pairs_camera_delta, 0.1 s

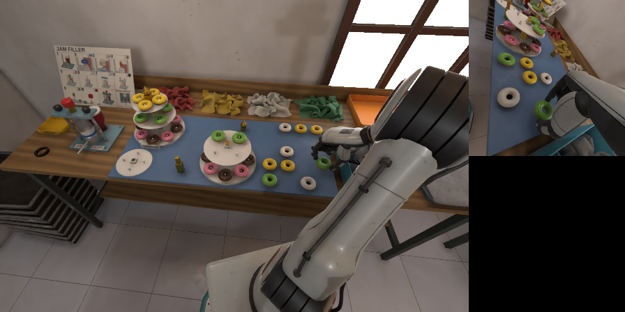R 363 23 842, -1 65 76, -70 -55 46, 32, tips 21 30 176, 21 103 178, 9 62 97, -14 58 87, -30 57 78. Base. Camera 726, 0 -65 -76

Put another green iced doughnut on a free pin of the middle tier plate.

position x=-39 y=-16 z=-20 rotation rx=+0.0 ry=-2.4 rz=-3.2 grip=-4 thumb thumb_x=+0 thumb_y=+2 thumb_z=+0 index index_x=+0 index_y=-3 index_z=-1 middle middle_x=+0 middle_y=+0 middle_z=+1 ring ring_x=+0 ring_y=+0 ring_z=+0 little little_x=+0 little_y=+0 little_z=+0 | base forward=+0 left=+0 turn_left=+0.0
